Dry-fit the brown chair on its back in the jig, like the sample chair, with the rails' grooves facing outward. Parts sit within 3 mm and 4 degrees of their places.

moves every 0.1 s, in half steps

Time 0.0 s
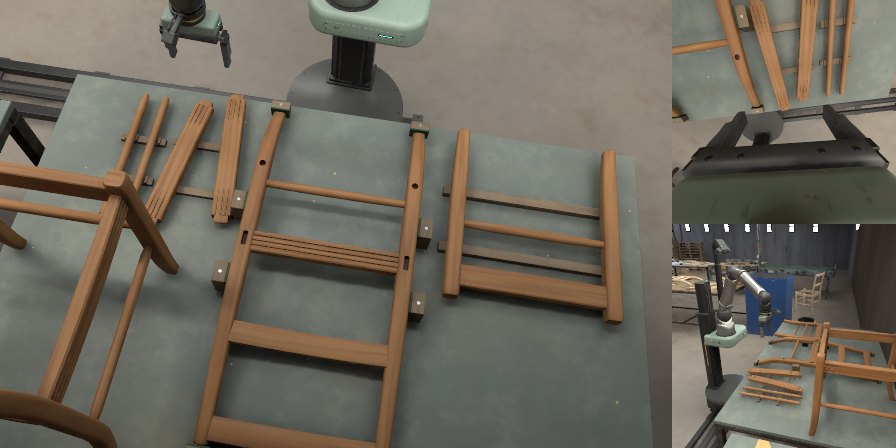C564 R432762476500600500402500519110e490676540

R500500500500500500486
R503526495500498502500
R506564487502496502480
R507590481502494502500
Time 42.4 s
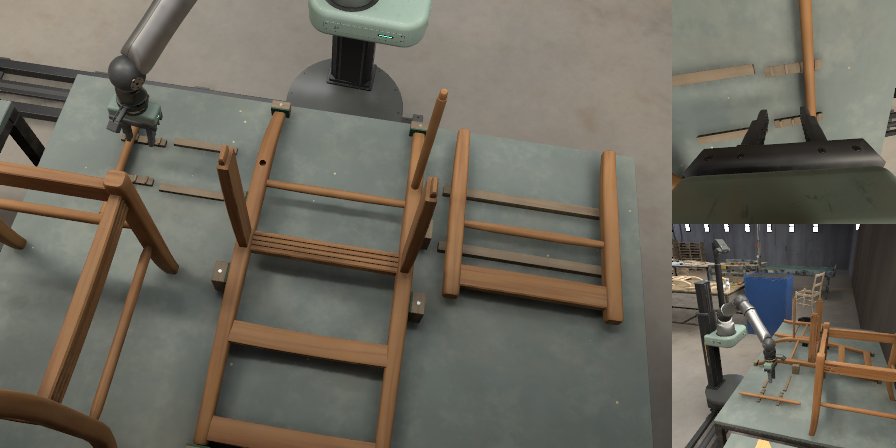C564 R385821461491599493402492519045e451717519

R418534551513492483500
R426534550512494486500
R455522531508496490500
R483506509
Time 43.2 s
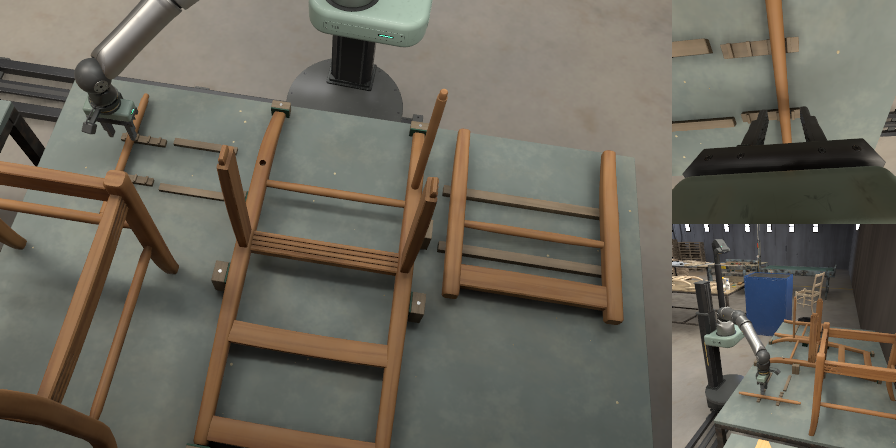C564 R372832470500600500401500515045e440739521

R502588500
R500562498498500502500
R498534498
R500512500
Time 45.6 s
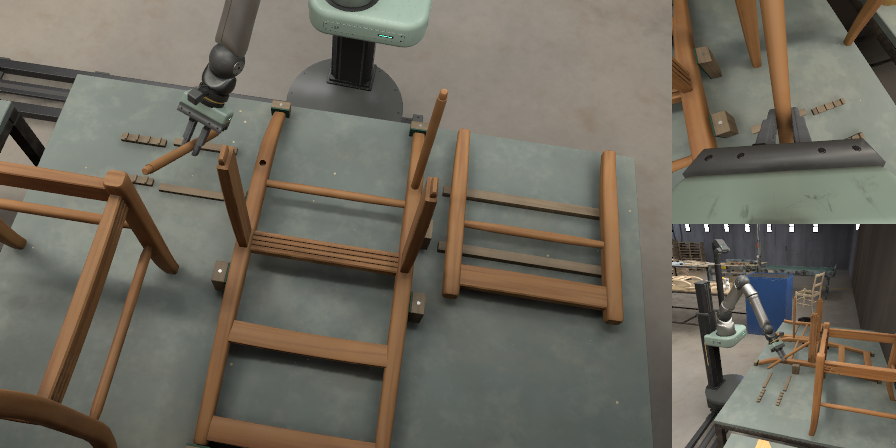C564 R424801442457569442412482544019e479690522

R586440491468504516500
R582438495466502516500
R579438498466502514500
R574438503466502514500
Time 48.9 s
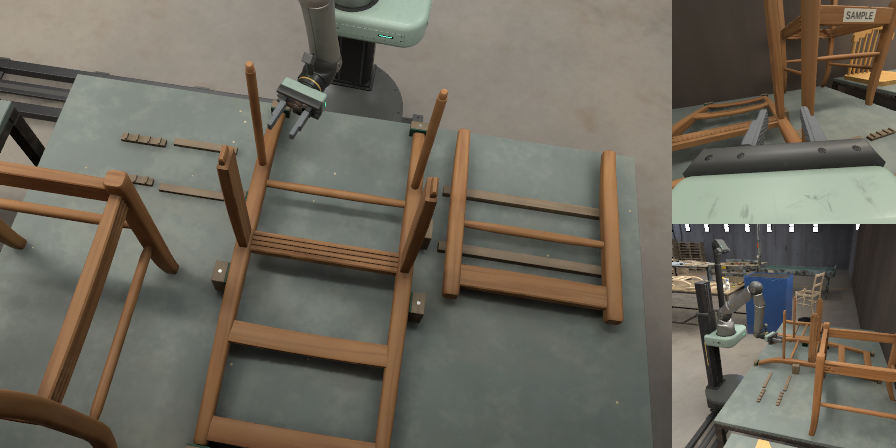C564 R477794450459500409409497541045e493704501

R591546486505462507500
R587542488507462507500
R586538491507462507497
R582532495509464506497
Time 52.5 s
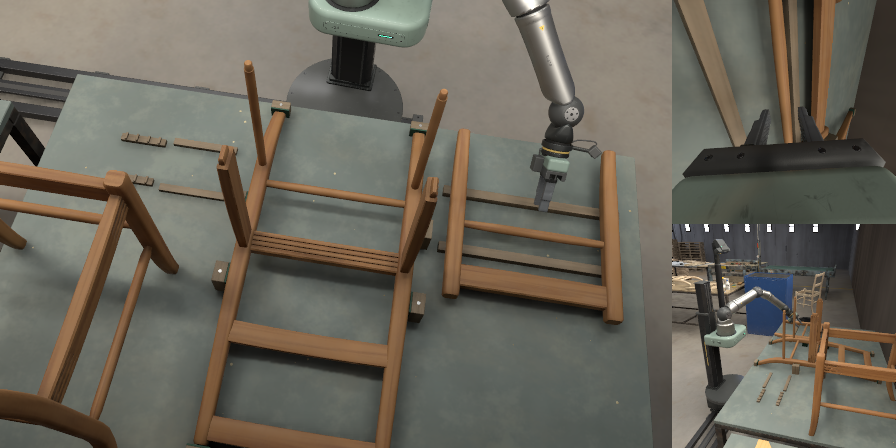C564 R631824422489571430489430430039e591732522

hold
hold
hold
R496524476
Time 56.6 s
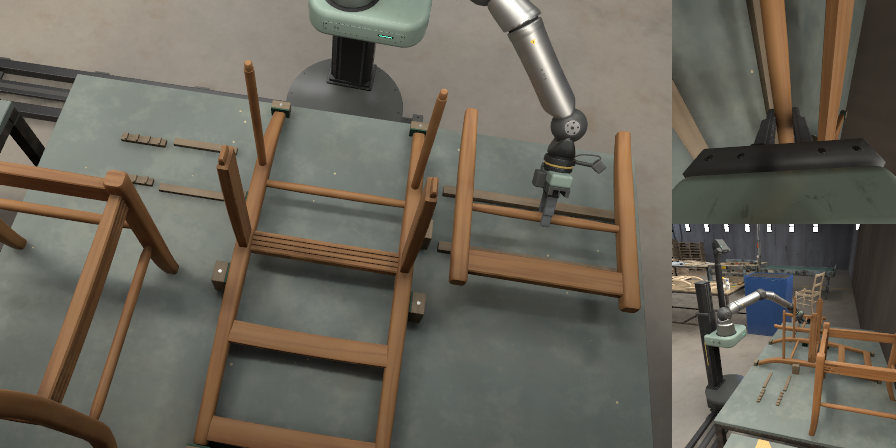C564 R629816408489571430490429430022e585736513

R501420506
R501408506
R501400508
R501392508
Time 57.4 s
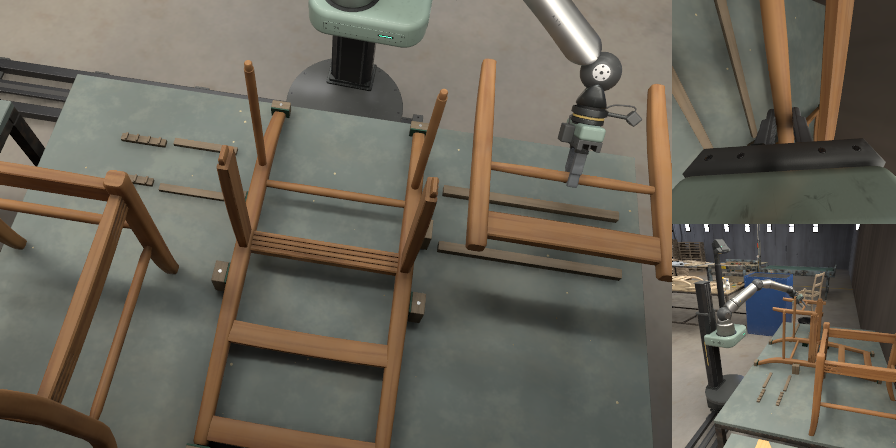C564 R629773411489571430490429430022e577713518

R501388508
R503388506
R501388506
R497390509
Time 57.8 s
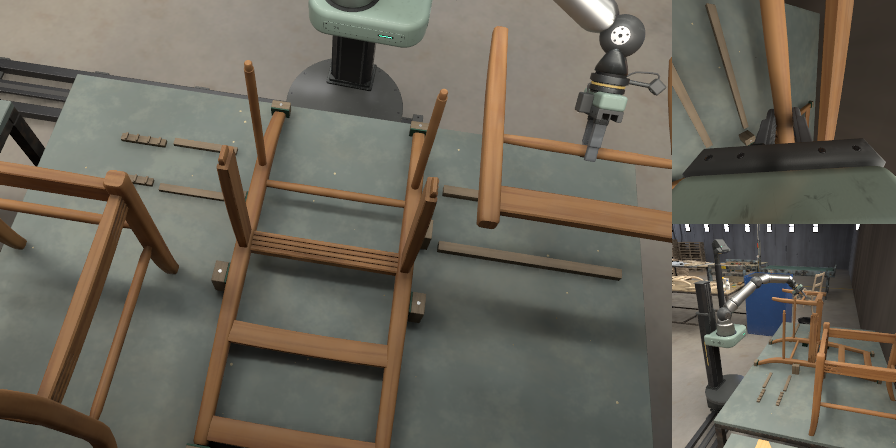C564 R629750413489571430490429430022e574708519

R492390510
R477394508
R461398507
R441410509
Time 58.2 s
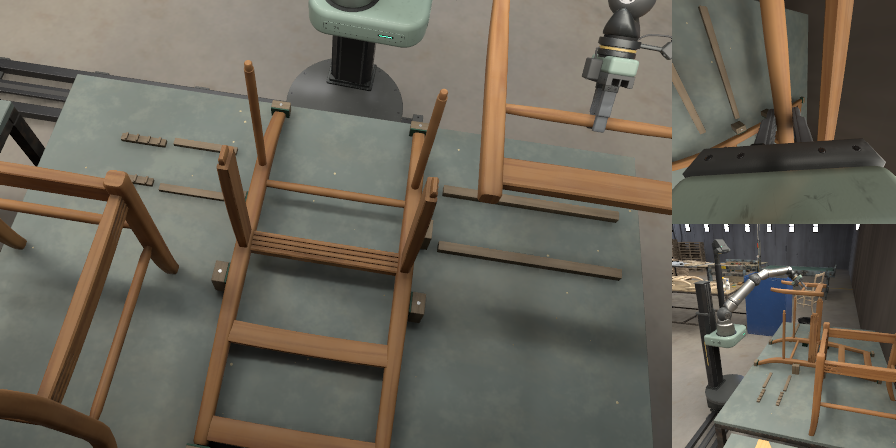C564 R623728414490571430490429430022e569702521

R425428512
R406450511
R398468510
R396482509
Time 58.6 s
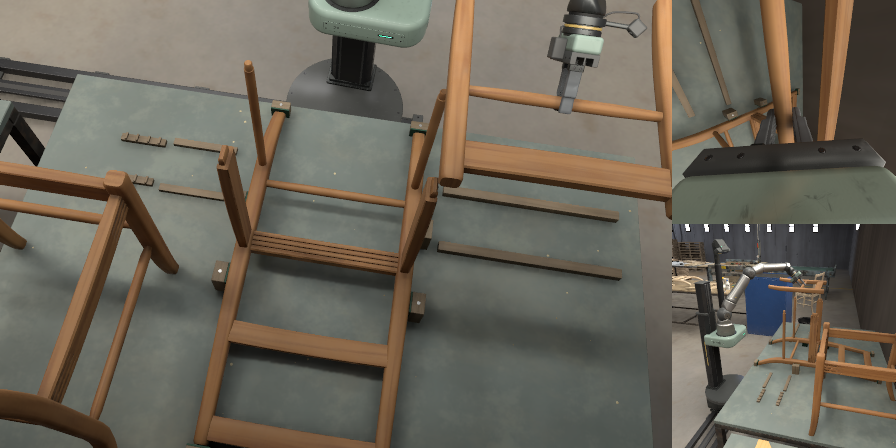C564 R603720416490570429490429430022e555687529

R394488509
R392494509
R394494509
R394494509
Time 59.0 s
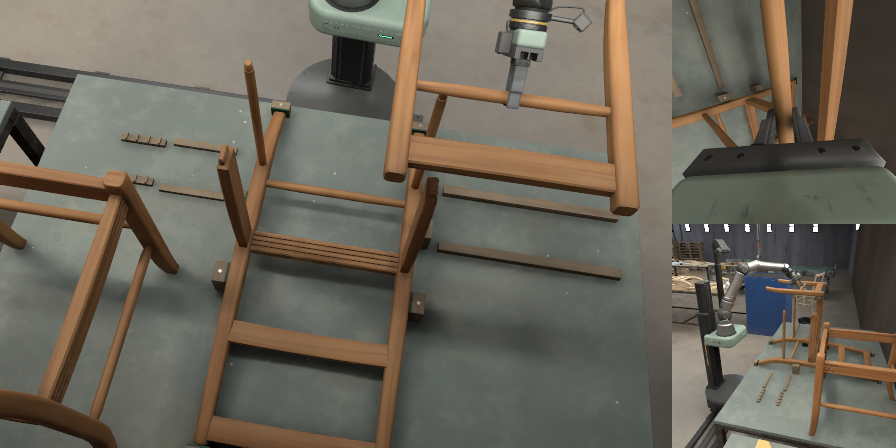C564 R579719418490570429490429430022e541677537

R394494509
R394496509
R394494509
R394494509
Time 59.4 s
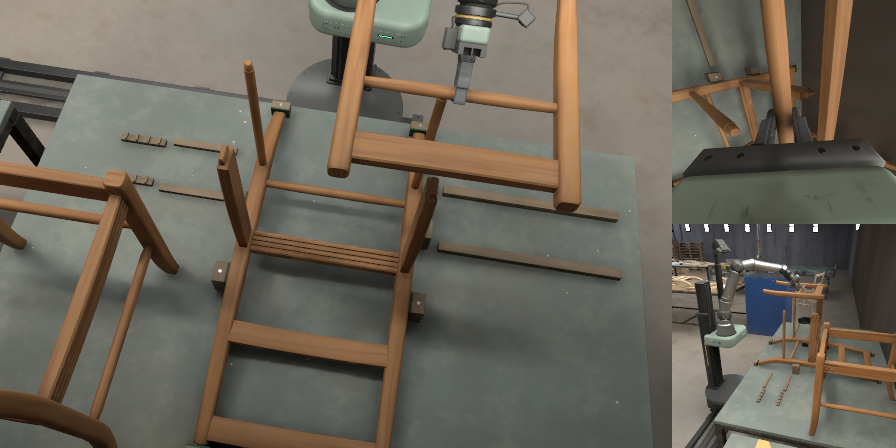C564 R556720420490570430490429430022e530671545

R394494509
R394496509
R394494509
R398494508
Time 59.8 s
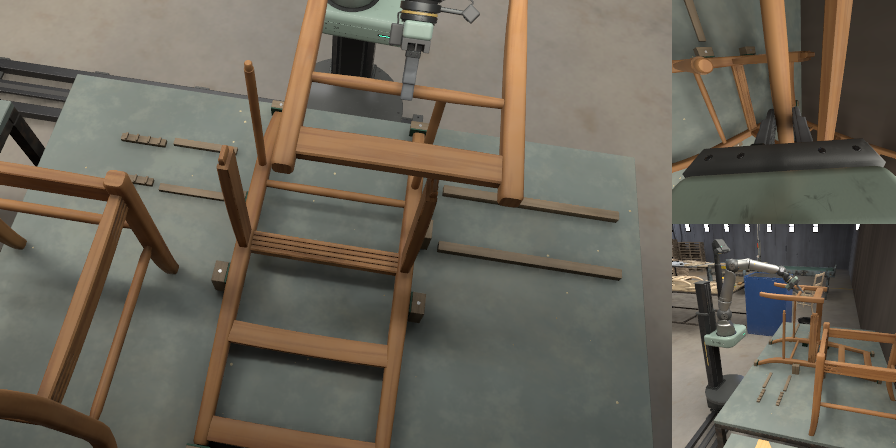C564 R533720421490570430490429430022e523669551

R402494508
R410496506
R420494506
R432500506498502502500
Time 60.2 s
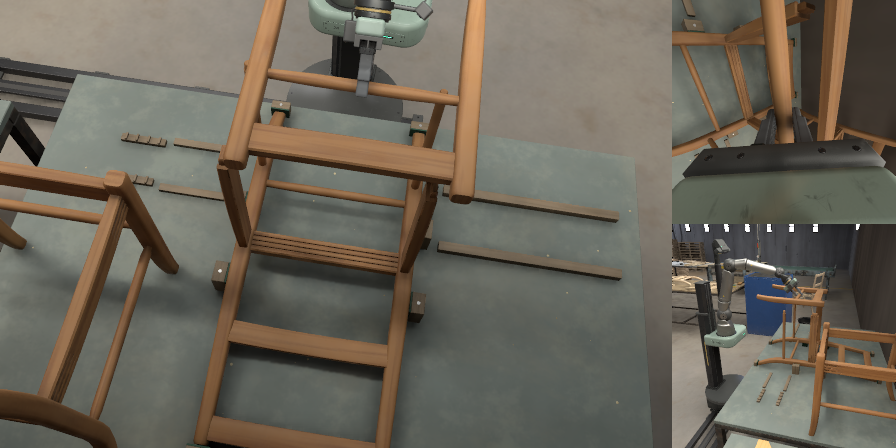C564 R514720423490570430490429430022e518668554

R444506506
R462516503
R478520504
R490518502
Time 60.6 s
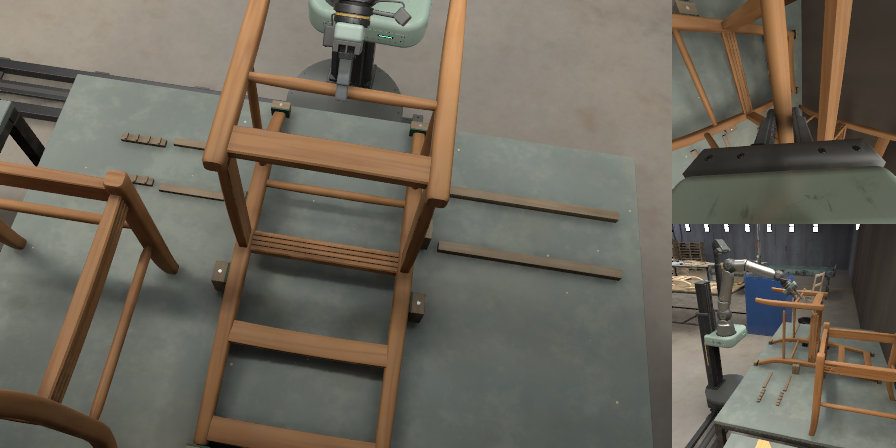C564 R506725423489570430490429430022e517668554

R496512503
hold
R500496502
hold
hold
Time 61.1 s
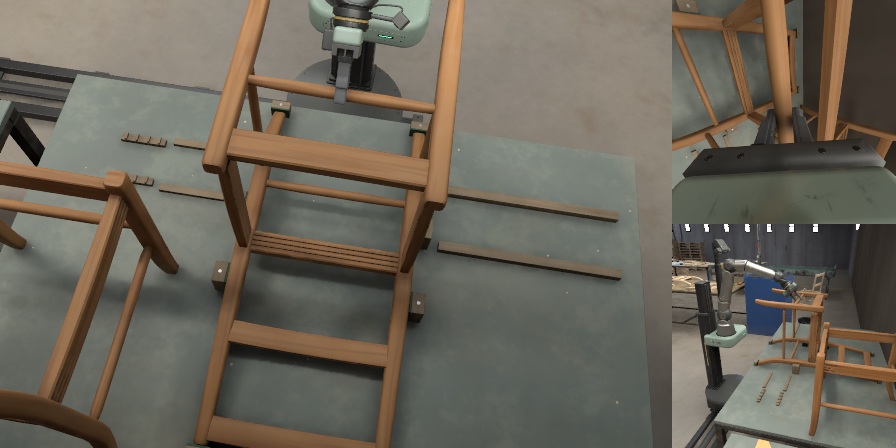C564 R506726423489571430490429430022e517668553

R500506502498498500500
R500518502496498499500
R498522502
R498520502
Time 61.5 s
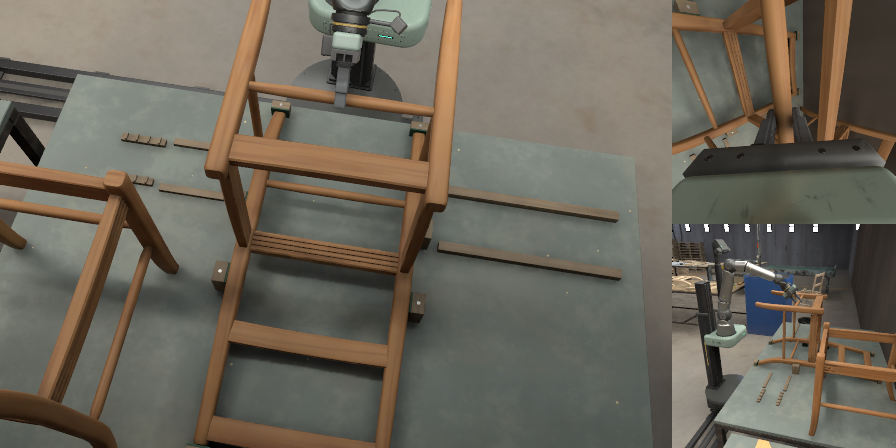C564 R506730423490569429490428431022e517668553

R500520502500500502500
R502516502
R501508504
hold
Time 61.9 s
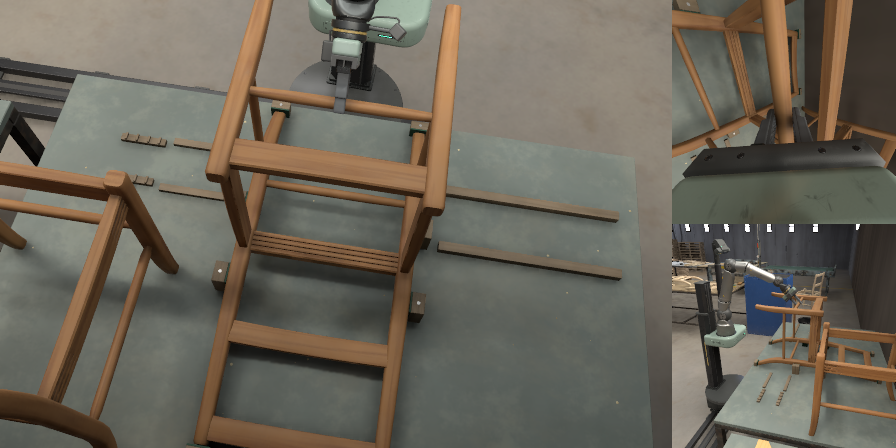C564 R506734423490569429490428431022e517668552

hold
R498504500502498502523
R498496502
R502472524
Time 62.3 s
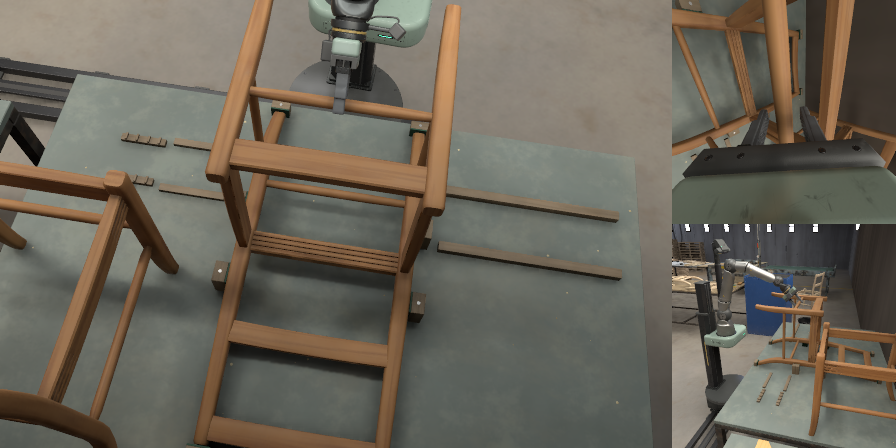C564 R506733424490570429491429430045e517668552

R507446550500500500515
R507430552
R507424537500500500520
R507420525
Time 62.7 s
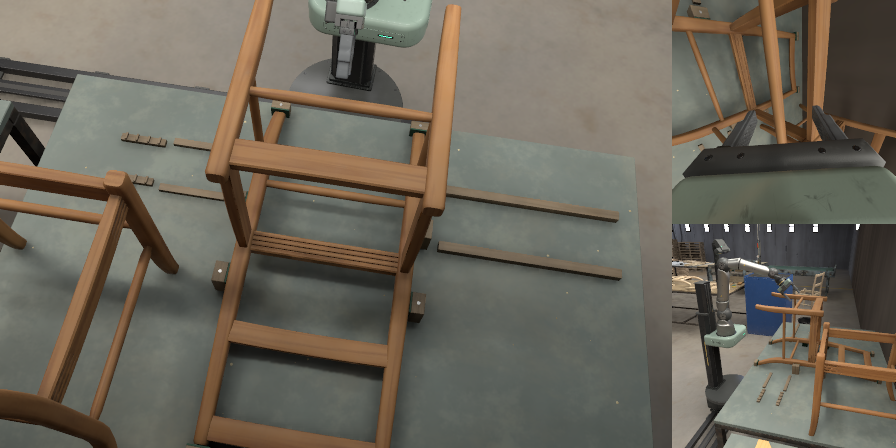C564 R508717434490570429491428431080e516666564

R506422519
R502452510
R501484504
hold
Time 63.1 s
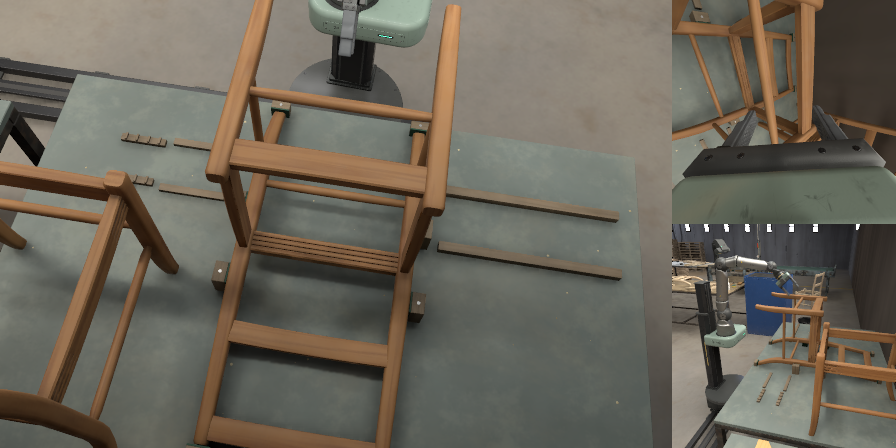C564 R508709436490570429491428431080e515666568

hold
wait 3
R498502500
hold
R500500500
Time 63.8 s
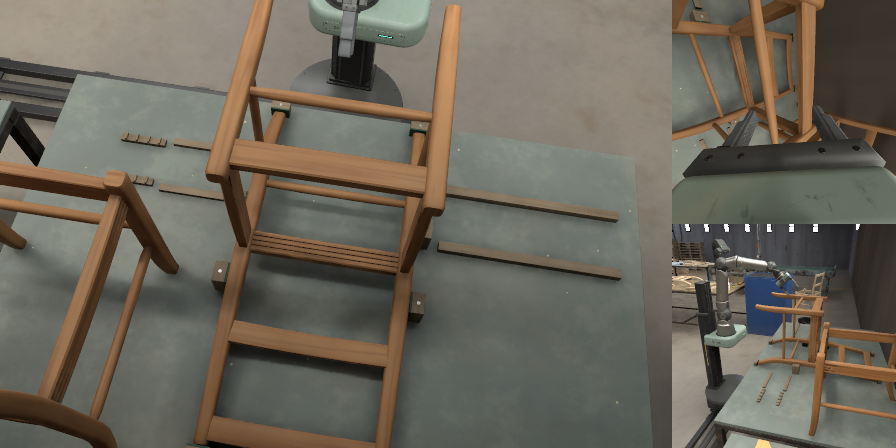C564 R508709436490570429491428431080e515666568

hold
hold
hold
hold
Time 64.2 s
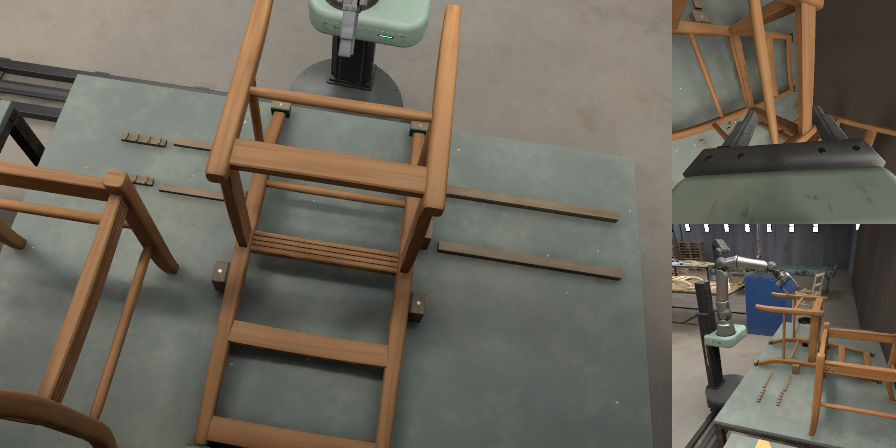C564 R508709436490570429491428431080e515666568

hold
hold
hold
hold
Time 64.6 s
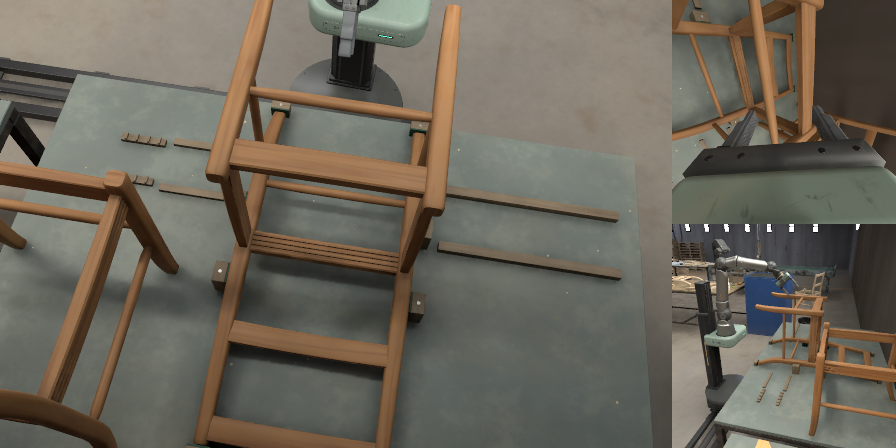C564 R508709436490570429491428431080e515666568

done
